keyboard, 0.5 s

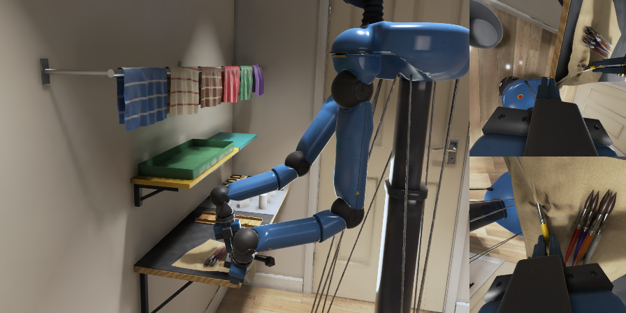R 7 685 1416, 23 97 -6, -97 23 4, 11. L 13 678 1224, -13 83 55, 23 -51 83, 4. Base. Camera 1468, 0 22 98, 100 -2 0

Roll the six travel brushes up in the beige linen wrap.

R> d1 i1 j7 x11 L> a7 r2 w1 x4
